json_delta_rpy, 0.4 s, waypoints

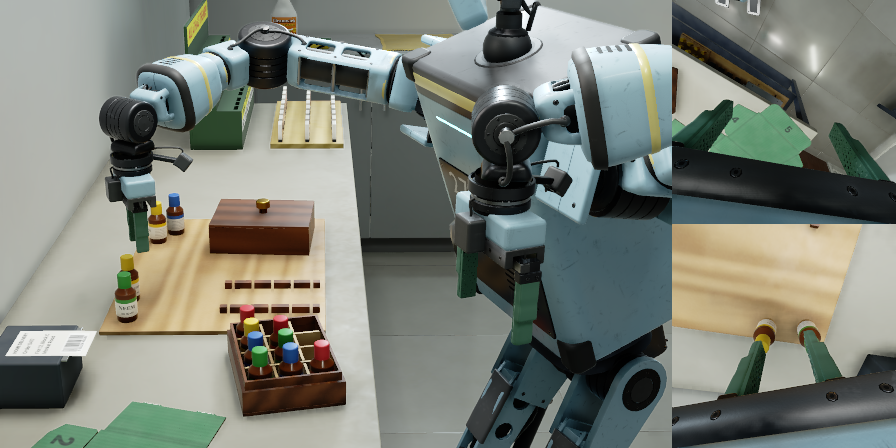R 585 -304 134, -1 0 -100, -4 100 0, 45. L 313 399 283, 0 0 -100, 0 100 0, 110. Base. Camera 818 1233 761, -33 -87 -37, -93 36 0

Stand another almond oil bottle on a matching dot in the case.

{"right": {"position": {"x": 17.6, "y": -35.1, "z": -16.4}, "rotation": {"roll": -0.2, "pitch": -0.2, "yaw": 0.0}}, "left": {"position": {"x": 0.2, "y": 0.2, "z": -0.2}}, "base": {"forward": 0.0, "left": -0.1, "turn_left": 0.0}}
